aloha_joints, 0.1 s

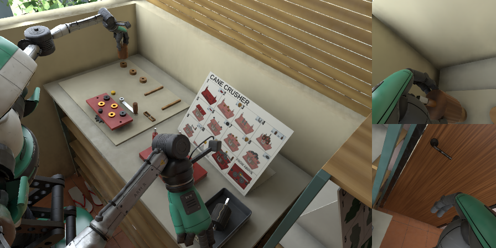R joints 138 61 -108 100 73 -115 105, 513 -385 259, 0 0 -100, 20 -98 0, 68, tips 15 5 125, 24 88 126, 6 88 125, -10 40 66, -22 39 59. L joints 119 77 -105 50 73 -61 31, 507 754 134, -1 0 -100, -58 -82 1, 48, tips 16 -15 124, 24 -79 125, 6 -79 125, -10 -40 59, -21 -40 54. Torso joints 180. Base. Camera 363 -618 846, 28 67 -68, 95 -31 9
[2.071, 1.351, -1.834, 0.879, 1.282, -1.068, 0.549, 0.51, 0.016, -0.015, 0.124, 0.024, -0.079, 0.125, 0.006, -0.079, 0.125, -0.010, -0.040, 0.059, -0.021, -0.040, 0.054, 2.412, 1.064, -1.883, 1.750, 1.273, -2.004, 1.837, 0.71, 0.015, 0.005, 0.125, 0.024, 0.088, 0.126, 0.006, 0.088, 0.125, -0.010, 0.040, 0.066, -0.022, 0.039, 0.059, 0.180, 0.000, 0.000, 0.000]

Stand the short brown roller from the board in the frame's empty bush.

[2.076, 1.349, -1.830, 0.876, 1.279, -1.075, 0.545, 0.35, 0.017, -0.042, 0.118, 0.023, -0.065, 0.123, 0.006, -0.065, 0.122, -0.010, -0.041, 0.058, -0.021, -0.040, 0.053, 2.412, 1.066, -1.883, 1.751, 1.273, -2.004, 1.837, 0.70, 0.015, 0.006, 0.125, 0.024, 0.088, 0.126, 0.006, 0.088, 0.125, -0.010, 0.040, 0.065, -0.022, 0.039, 0.059, 0.180, 0.000, 0.000, 0.000]
